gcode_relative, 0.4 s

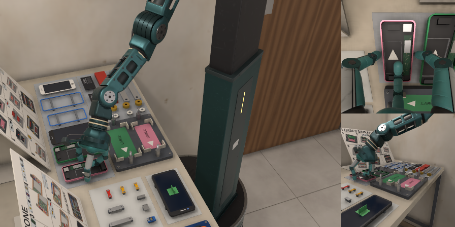R 77 543 13, 9 14 -99, 46 -88 -9, 60, tips 0 -52 153, 45 26 152, 9 -5 134. Base. Camera -661 1200 1030, 43 -64 -63, -82 -58 3

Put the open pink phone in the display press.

G91 G1 X-0.6 Y0.0 Z-0.1 A0.0 B0.0 C0.0 S50.0
M100 (thumb) 0.0 8.2 0.0
M100 (index) -5.9 -4.6 0.0
